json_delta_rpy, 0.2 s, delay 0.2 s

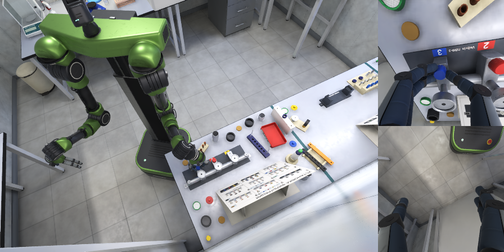R 445 -326 109, 0 0 -100, -15 99 0, 126, tips 0 -75 146, 12 74 147, -12 74 147. L 302 441 61, 14 2 -99, -37 93 -4, 14, tips 0 16 142, 12 -15 145, -12 -15 145. Base. Camera 639 586 1218, -45 -19 -87, -22 97 -10

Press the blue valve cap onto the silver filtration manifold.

{"left": {"grip": 0.17, "thumb": {"thumb_x": 0.0, "thumb_y": 2.9, "thumb_z": 0.6}, "index": {"index_x": 0.0, "index_y": -1.6, "index_z": 0.3}, "middle": {"middle_x": 0.0, "middle_y": -2.9, "middle_z": 0.3}}}
